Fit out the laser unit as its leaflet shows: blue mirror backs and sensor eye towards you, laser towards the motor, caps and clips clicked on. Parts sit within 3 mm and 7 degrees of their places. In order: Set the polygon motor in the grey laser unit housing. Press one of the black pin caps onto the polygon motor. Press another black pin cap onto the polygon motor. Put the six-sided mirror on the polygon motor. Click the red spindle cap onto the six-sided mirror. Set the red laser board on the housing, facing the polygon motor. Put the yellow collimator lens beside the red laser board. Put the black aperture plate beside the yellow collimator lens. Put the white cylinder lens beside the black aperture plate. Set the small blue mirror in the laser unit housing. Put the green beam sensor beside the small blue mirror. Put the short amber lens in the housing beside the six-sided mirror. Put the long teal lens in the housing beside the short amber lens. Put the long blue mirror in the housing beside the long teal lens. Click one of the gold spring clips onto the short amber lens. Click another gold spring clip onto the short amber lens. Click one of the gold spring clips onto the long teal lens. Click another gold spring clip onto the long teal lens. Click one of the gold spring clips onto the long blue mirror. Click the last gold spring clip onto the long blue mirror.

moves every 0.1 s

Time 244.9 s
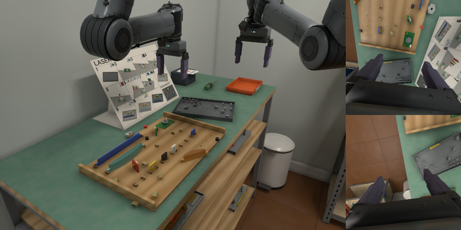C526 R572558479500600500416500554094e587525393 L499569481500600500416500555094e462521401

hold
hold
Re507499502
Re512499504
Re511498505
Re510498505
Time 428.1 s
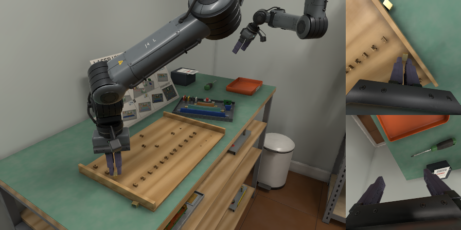C526 R594574620463588531435500424094e643529524 L459614396500600499401500483010e523506392

L520497525
L528500534
L533501541
L536501546500499500500
L538500548
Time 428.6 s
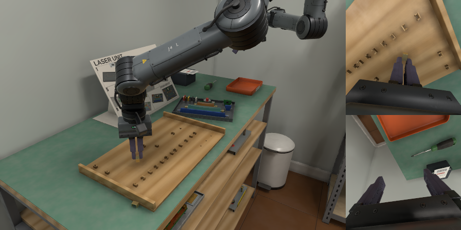C526 R594574620463588531435500424094e643530524 L474613415500600499402500482010e538512390

L538500548e528513508
L537501547e526513511
L535501545
L529501538
L523503528
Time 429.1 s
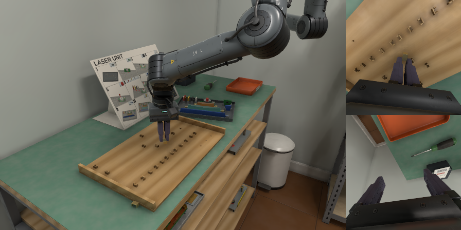C526 R595574620463588531435500424094e643530524 L493613440500600499402500482010e550518395

L514509516
L506514507
L501513503
L500509501
L500505500
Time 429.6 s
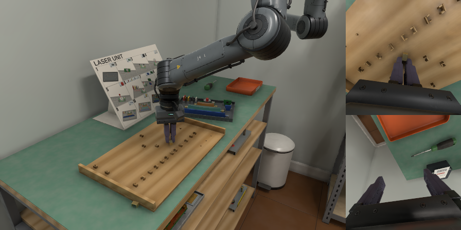C526 R594574620463588531435500424094e643530524 L497619445500600499402500482010e551519397

hold
hold
hold
L500500499500499500513
hold
L500500500
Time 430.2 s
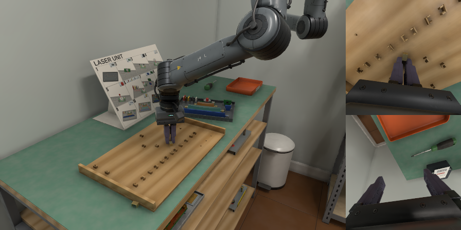C526 R594574620463588531435500424094e643530524 L497620444500600499402500481010e551519397

hold
hold
hold
L500494500
L500483501
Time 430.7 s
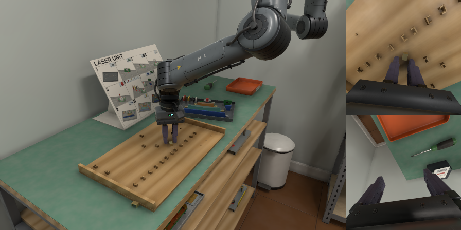C526 R594574620463588531435500424094e643530524 L497619444500600499402500481023e551519397

L500476500500496500500
L500475499500489500500
L501481498500484500503
L501491498500483500500
L501497498500482500500
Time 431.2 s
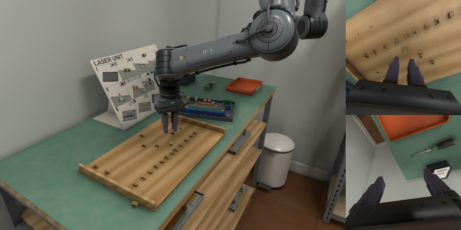C526 R594574620463588531435500424094e643530524 L497608444500600500408500461023e558521398

L500499498500479500500
L500500498500475500500
L501501498500471500500
L501500497500469500500
L500500497500469500500
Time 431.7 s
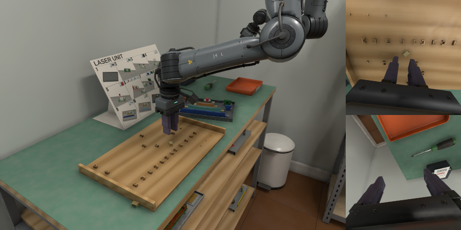C526 R595574620463588531435500424094e643530524 L497608443500600500437500422026e566524406

L500500497500470500500
L501500497500470500500
L501500497500470500500
L501500497499472500500
L500500498499476501500
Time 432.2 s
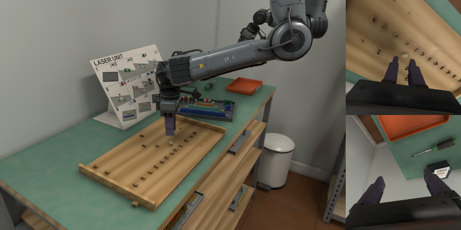C526 R594574620463588531435500424094e643530524 L498608441501600500489500401026e574526417

L500500498500482501500
L500502498500487500500
L500504499500489500500
L500507499500491500500
L501508499500495500500
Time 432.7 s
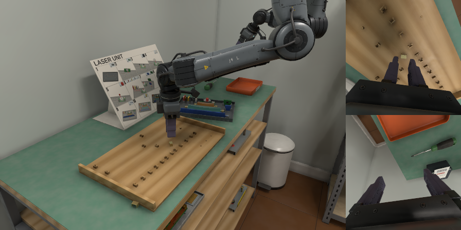C526 R594574620463588531435500424094e643530524 L498610440500600500516500401026e577526419

L500506500
L500503500
hold
hold
L500506500500498500500
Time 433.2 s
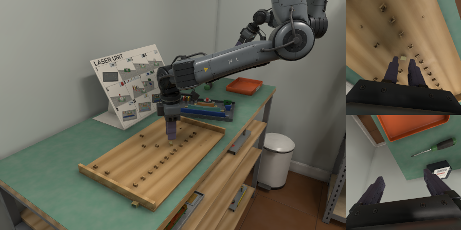C526 R594574620463588531435500424094e643530524 L498611440500600500517500402026e576526418

L499512500500497500500
L499514500
L500512499
L501509500
L500506500
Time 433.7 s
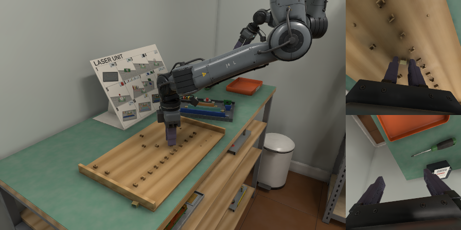C526 R594574620463588531435500424094e643530524 L498618440500600500520500402026e574526416

hold
hold
L500500500500500500474
hold
hold
hold
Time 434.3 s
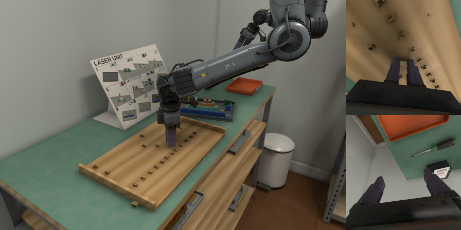C526 R594574620463588531435500424094e643530524 L498618440500600500520500402015e573526416

hold
hold
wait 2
L500489500
L501477501
L506473505500501500500
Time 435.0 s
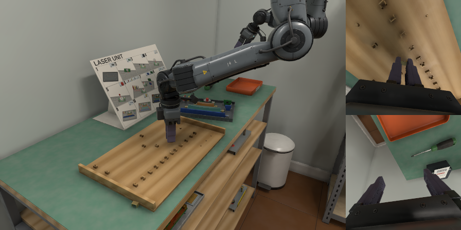C526 R594574620463588531435500424094e643530524 L498613440500600500520500402015e576526417

L513475511500503500500
L525483521500505500500
L535493531500508500500
L543499538500510500500
L546500542500511500500
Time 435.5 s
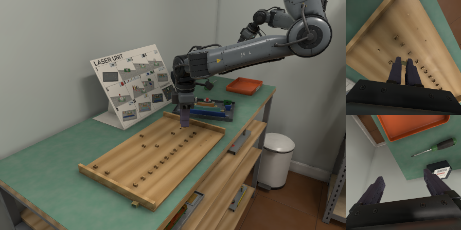C526 R595574620463588531435500424094e643530524 L513606454500600500508500400015e585523413

L548500544500511500500
L549500545501511500500
L550500544501511499500e470498481
L550500544501511499500e464503492
L548500544501511500500e465508504
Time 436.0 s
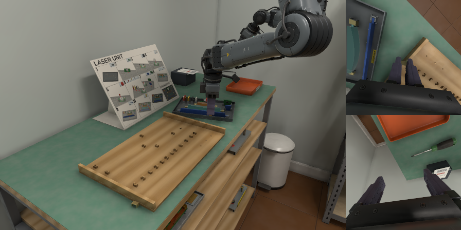C526 R594574620463588531435500424094e643529524 L539606478500600500488500401015e572520399

L547501543500510500500e469511516
L540504535500509499500e476510521
L530508527500507499500e484508521
L518514516501504499500e493507517
L509519509501502500500e498505512
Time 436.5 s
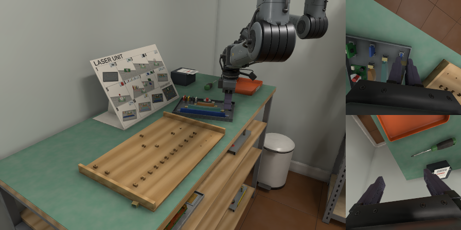C526 R594574620463588531435500424094e643530524 L558610494500600500474500404015e560525409

L503517503e499503508
L501511501e499501504
L500505500e500500502
hold
hold
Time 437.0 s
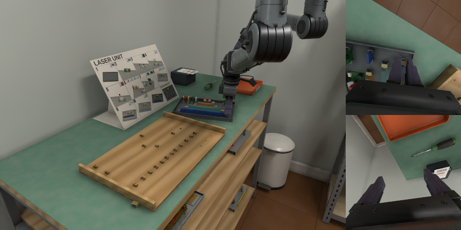C526 R594574620463588531435500424094e643529524 L559615495500600500473500404015e559526411

hold
L499501500
L499503500
L500505501
L500507501
L500508500
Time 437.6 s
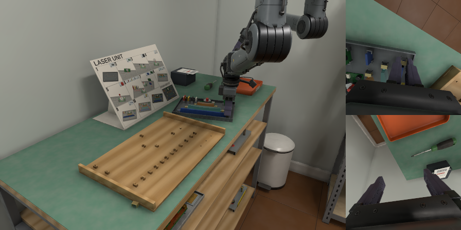C526 R594574620463588531435500424094e643529524 L559617495499600500473500404015e559526412

L500507500
L500506500
L500506500
hold
L500506500
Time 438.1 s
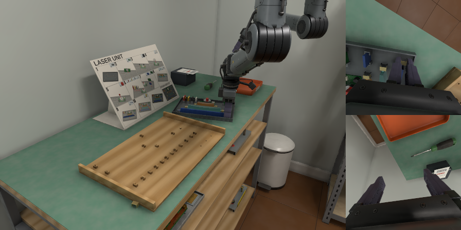C526 R594574620463588531435500424094e643529524 L559619495500600500473500404015e560526413

hold
hold
L500500501
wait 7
L500500500500500500510
L500500500500500500506
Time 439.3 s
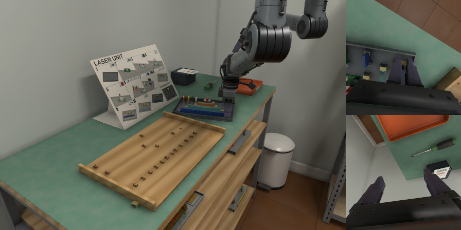C526 R594574620463588531435500424094e643529524 L559619495500600500473500404015e560526413

hold
hold
L500498500
L500491500
L499484498
